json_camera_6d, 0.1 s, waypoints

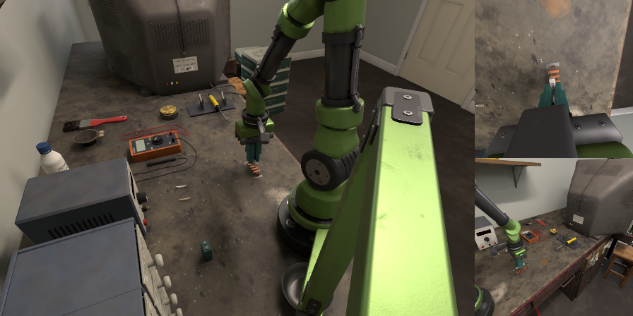R 46 -2 773, 0 76 65, 93 -24 28, 9. Camera 555, 0 -76 -65
{"arm": {"position": [0.046, -0.002, 0.773], "rotation": [-0.370, -0.606, 0.704, 0.929, -0.238, 0.284], "gripper": 0.009}}

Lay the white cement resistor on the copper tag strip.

{"arm": {"position": [0.049, -0.003, 0.775], "rotation": [-0.383, -0.604, 0.699, 0.924, -0.249, 0.291], "gripper": 0.000}}
